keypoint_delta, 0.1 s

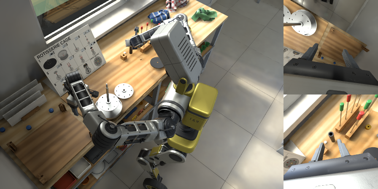R 8 1119 1234, -12 73 67, 98 0 17, 43. L -230 972 609, 0 100 0, -42 0 -91, 80. Base. Camera 1276, 5 81 58, 100 -7 0

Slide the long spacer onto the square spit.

R501511503500495505500494505 L500500500 B500500500
